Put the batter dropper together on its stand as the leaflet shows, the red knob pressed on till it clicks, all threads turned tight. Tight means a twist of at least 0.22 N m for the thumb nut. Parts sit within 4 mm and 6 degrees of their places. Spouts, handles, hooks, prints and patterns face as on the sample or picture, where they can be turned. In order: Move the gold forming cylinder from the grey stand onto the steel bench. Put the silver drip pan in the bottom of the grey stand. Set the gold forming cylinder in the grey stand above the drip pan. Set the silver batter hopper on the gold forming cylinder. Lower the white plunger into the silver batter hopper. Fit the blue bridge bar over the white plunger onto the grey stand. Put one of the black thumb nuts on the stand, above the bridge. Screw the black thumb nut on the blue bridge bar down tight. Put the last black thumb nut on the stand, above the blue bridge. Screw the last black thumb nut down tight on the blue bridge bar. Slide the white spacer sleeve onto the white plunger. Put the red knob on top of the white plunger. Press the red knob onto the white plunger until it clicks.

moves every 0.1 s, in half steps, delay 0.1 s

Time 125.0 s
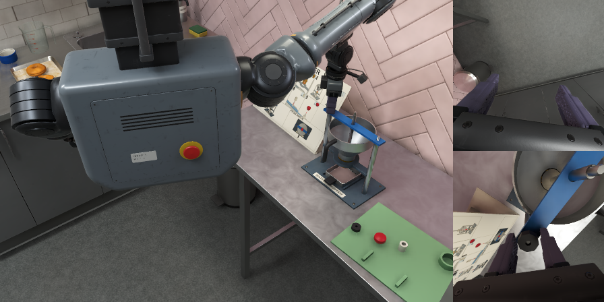C541 R585728564500600500501500400039e582605509 L383738586500600500401500483094e392691496

R500500500500396500500
R500500500500396500500
R500500500500398500500
R500500500500398500500
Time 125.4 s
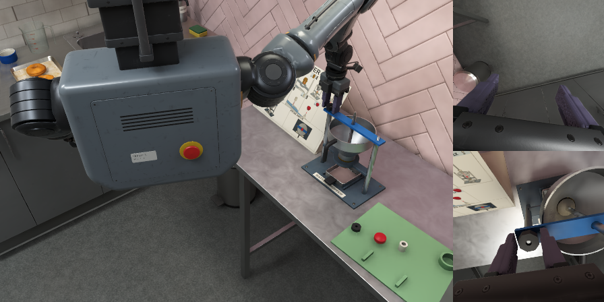C541 R585728564500600499571499430039e576601514 L383738586500600500401500483094e392691496

R500500500500398500500
R500500500500398500500e487492507
R500500500500396500500e500498498
R500500498500396500500e502500498
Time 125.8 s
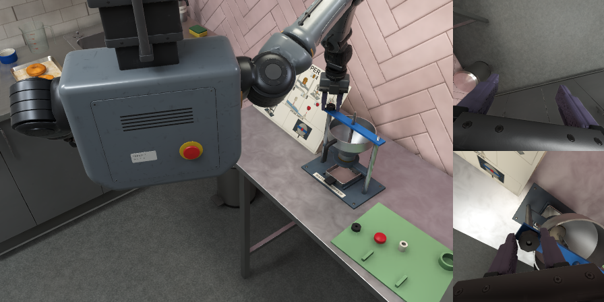C541 R585728564501600500600499501039e573599516 L383738586500600500401500483094e392691496

R500500500500398502500e502500498
R500500500500400502500e500500500
R500500500500432500500
R500500500500472500500
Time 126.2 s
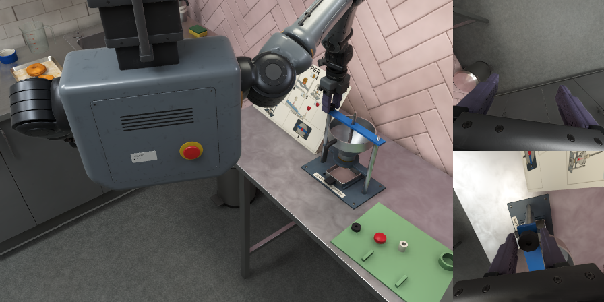C541 R585728564500600500578500563039e572598516 L383738586500600500401500483094e392691496

hold
R500500500500500500461
hold
hold
hold
